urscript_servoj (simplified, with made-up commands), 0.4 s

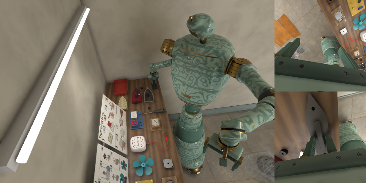R joints -47 -3 56 100 63 -85 -84, -84 -491 876, -1 0 -100, -74 67 1, 28. L joints 105 42 -95 62 139 -122 62, 548 364 1314, 0 0 -100, 0 -100 0, 110. Torso joints 536. Base. Camera 969 378 2037, -50 -54 -68, -66 74 -11
right: servoj([-0.8200, -0.0539, 0.9847, 1.7482, 1.1012, -1.4840, -1.4595])
right: rq_move(191)
left: servoj([1.8303, 0.7417, -1.6537, 1.0778, 2.4263, -2.1359, 1.0758])
left: rq_move(0)
set_torso([0.536])
set_base([0.000, 0.000, 0.0000])

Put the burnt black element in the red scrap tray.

right: servoj([-0.8657, -0.0822, 0.9834, 1.9363, 1.1531, -1.6213, -1.3016])
left: servoj([1.8280, 0.7405, -1.6531, 1.0750, 2.4244, -2.1342, 1.0733])
